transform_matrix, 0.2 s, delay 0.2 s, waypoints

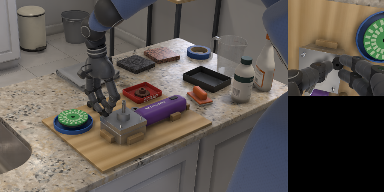R 704 61 1025, -11 -9 -99, 99 7 -11, 10, tips 0 -17 177, 15 16 178, -15 15 178. Base. Camera -369 880 1784, 65 -60 -47, -66 -75 4
matrix: -0.078 0.991 -0.107 0.704 0.994 0.068 -0.087 0.061 -0.079 -0.113 -0.990 1.025; gripper: 0.010; thumb: 0.000 -0.017 0.177; index: 0.015 0.016 0.178; middle: -0.015 0.015 0.178
base: 0.000 0.000 0.000

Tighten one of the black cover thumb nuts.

matrix: 0.115 0.988 -0.101 0.702 0.988 -0.125 -0.092 0.062 -0.104 -0.089 -0.991 1.013; thumb: 0.000 -0.016 0.177; middle: -0.015 0.016 0.178
